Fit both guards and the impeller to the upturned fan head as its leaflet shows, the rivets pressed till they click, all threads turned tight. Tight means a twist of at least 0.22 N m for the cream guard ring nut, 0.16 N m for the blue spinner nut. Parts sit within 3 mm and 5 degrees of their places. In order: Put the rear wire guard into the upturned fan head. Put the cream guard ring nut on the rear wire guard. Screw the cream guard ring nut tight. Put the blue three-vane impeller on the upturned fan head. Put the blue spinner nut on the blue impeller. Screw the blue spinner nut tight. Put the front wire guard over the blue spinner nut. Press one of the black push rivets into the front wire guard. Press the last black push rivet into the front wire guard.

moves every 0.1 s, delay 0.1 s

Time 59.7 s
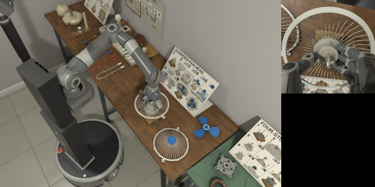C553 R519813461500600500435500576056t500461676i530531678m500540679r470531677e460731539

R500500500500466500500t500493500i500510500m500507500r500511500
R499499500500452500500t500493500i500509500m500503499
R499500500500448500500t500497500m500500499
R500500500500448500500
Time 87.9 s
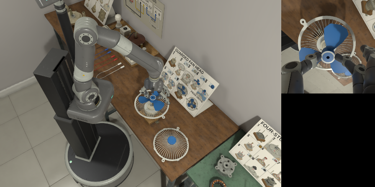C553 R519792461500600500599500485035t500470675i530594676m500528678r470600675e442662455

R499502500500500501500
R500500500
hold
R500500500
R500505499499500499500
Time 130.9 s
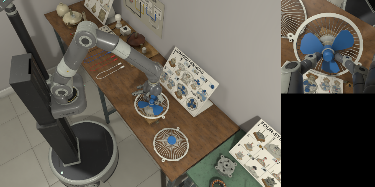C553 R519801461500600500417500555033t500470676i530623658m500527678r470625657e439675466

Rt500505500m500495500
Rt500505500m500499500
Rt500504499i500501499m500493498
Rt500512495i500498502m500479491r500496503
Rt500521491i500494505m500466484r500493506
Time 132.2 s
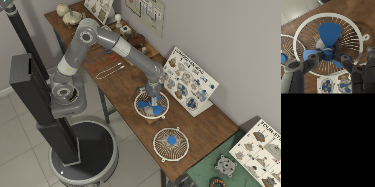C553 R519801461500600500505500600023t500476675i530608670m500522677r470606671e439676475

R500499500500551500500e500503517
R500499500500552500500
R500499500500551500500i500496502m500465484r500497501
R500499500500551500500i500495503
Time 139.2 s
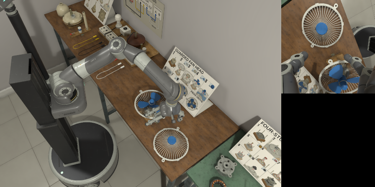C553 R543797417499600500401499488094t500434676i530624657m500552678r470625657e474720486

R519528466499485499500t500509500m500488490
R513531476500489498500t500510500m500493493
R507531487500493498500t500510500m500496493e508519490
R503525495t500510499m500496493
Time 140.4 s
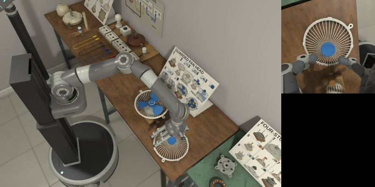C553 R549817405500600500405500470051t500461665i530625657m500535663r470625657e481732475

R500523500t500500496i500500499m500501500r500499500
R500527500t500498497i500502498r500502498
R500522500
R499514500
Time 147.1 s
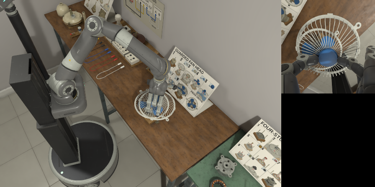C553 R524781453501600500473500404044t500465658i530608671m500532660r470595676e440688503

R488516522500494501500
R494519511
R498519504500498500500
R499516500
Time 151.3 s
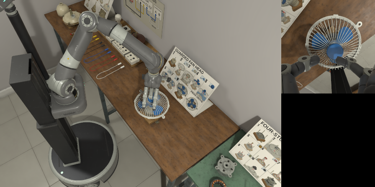C553 R519788469500600500479500402037t500468658i530625657m500528660r470624657e435689511

R500503552500508500500t500503501m500495500
R500503551500509500500t500503501
R500503551500510501500m500499500e490518525
R501503551500511501500t500505499i500497502m500496498r500498502
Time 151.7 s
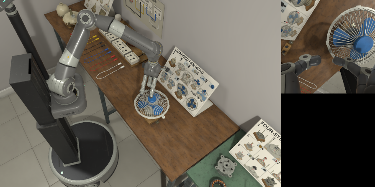C553 R520790494500600498465498406027t500472658i530625657m500522660r470624657e428697525

R501504551500511500500t500503500i500500501m500499500r500501500
R500504551500511500500t500502499i500499501m500496499r500499500
R500503551500512500500t500506497i500496504m500490496r500496503
R501503551500512501500t500501500i500501500m500499500r500501499
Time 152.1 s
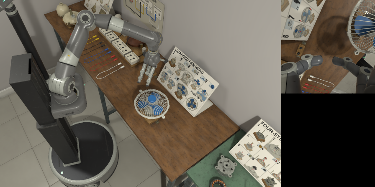C553 R520791517499600497449497414021t500475657i530623658m500519659r470622660e424706534

R501503551500512501500m500505502r500503497
R501505551500511500500t500499502m500507503r500503497
R500508550500511500500r500505496e501525513
R500514547501510500500i500501499r500505496e503526512
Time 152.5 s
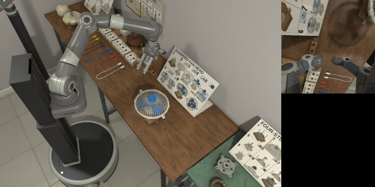C553 R520793540498600496434496425021t500476658i530624658m500521660r470618663e424716540

R501520543501510500500e505527511
R501525536501509500500r500505496
R501531527500507500500
R501537517501506500500
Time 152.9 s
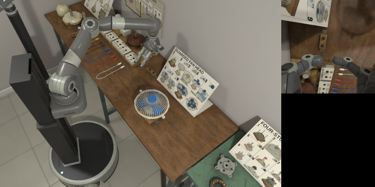C553 R521803558497600496423495436022t500476658i530625657m500521660r470623659e426728544

R501542509501505500500
R501542503501504500500
R500539500501503500500
R500528498
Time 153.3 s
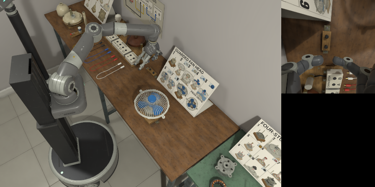C553 R521821562495600496419494442022t500476658i530625657m500521660r470623658e428739546

R500516499
R500507500e498507502
hold
hold
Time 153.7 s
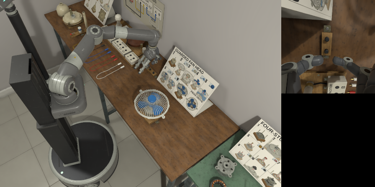C553 R521827562496600497418495443022t500476658i530625657m500521660r470623658e428742547

hold
hold
hold
R500507501
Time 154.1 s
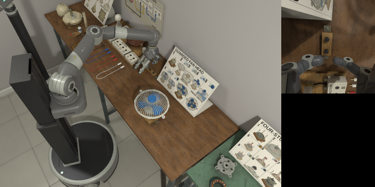C553 R521827562496600497418495442022t500476658i530625657m500521660r470623658e428742547

R500515502500501500500
R500522502
R500524501
R500519500
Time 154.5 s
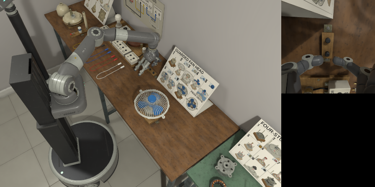C553 R521836563495600497418494443022t500476658i530625657m500521660r470623658e429747547

R500513500
R500509500
R500506500
R500503499
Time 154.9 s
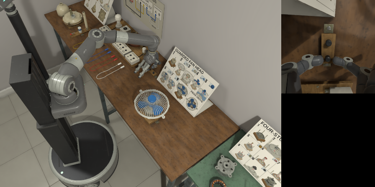C553 R521840563496600497418495443022t500476658i530625657m500521660r470623658e429749547

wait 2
R500500500
Rt500505500m500496500
R500500500m500495500
Rt500505500m500495500
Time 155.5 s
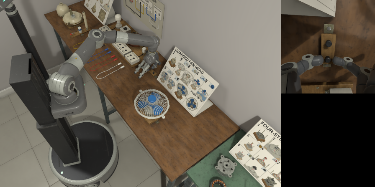C553 R521841563496600497418495443018t500478658i530625657m500519660r470623658e429749547

Rt500504500m500495500
Rt500503500m500495500
Rt500500499i500499501m500497498r500501499
Rt500503497i500494505m500492495r500498502
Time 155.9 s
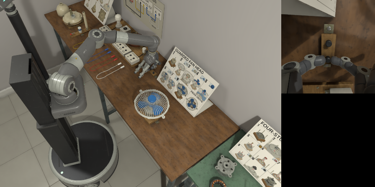C553 R521841563496600497418495443011t500481659i530625657m500515661r470623659e429749547

Rt500506495i500493506m500488492r500494505
Rt500507495i500492506m500488493r500491507
R500498500t500508496i500492506m500487494r500491507
R500497500i500492506r500494504
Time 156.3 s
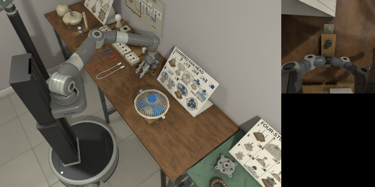C553 R521841563496600497418495443008t500482657i530615664m500514659r470611668e429749547

R500495500i500492505r500498502
R500494500t500508496i500492505
R500494500i500492505r500501499
R500494500i500492505r500499501
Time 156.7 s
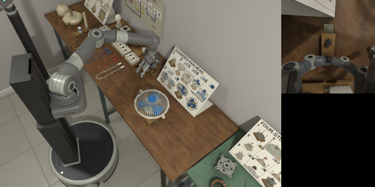C553 R521838563496600497418495443008t500482657i530606671m500513659r470608670e429748547

R500494500i500492505r500496502
R500492500
R500481499
R500469499i500499500r500496502e496485499
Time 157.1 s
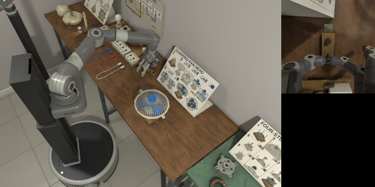C553 R521834563496600497418495443008t500482657i530598675m500513659r470604672e428745547

R499457496r500495502e495479498
R497452492
R497451485i500498501r500495502
R495454478i500497501r500495502
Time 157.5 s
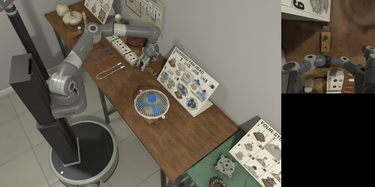C553 R520813559496600497418496443008t500482657i530597675m500513659r470598675e425733546

R493460470
R491466464
R490474457
R489481453
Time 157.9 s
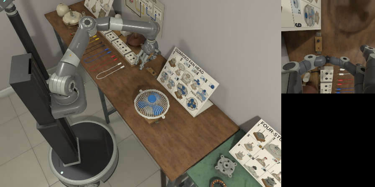C553 R516798544496600498418496443008t500482657i530595676m500513659r470595676e420719543

R489488450e491482495
R488494449
R488498449
R488500449
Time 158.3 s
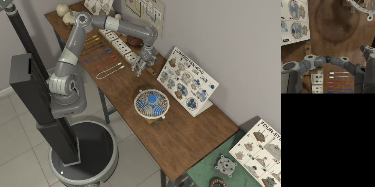C553 R511795522496600498418496443008t500482657i530595676m500513659r470595676e417711540

R488500449
R488502449
R488504450499501500500
R489505453
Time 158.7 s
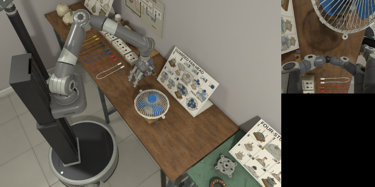C553 R505796499496600498418496443008t500482657i530595676m500513659r470595676e418705536

R491506462
R493508472
R496510484
R499510493
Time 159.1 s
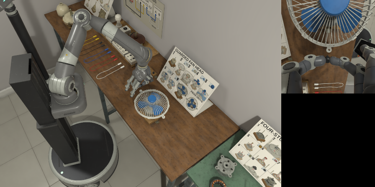C553 R502799486496600498417496444008t500482657i530595676m500513659r470595676e421703533

R500507499
hold
hold
hold
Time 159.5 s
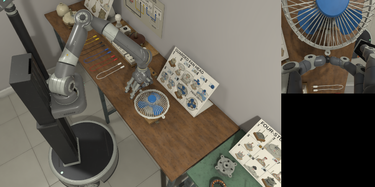C553 R502801486496600497417495444008t500482657i530595676m500513659r470595676e422704534

R499506499
R499512498
R499513498
R500510499
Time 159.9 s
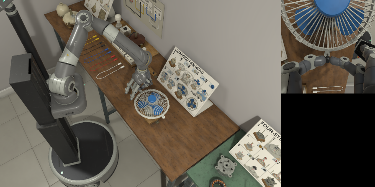C553 R502805486496600497417495444008t500482657i530595676m500513659r470595676e423706534

R500508499
R500506500
R499505500
hold
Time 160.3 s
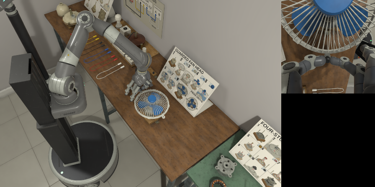C553 R502808485496600497417495444008t500482657i530595676m500513659r470595676e424708535

hold
hold
R500502499
R500504499
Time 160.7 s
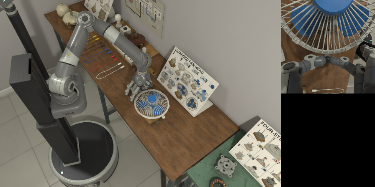C553 R501808485496600497417495444008t500482657i530595676m500513659r470595676e424708535

R500505500
R500505500
R500507500
R500508500
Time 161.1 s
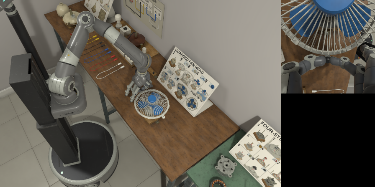C553 R502809485496600497417495444008t500482656i530595676m500514659r470595676e424708535

R500504499
R500499499
R500496499
R500494499
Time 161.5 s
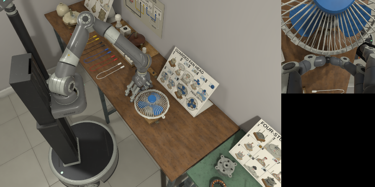C553 R501809486496600497417495444008t500482657i530595676m500513659r470595676e424708535

R500495499
R500497500t500510496m500487493
hold
hold
Rt500507496m500489494
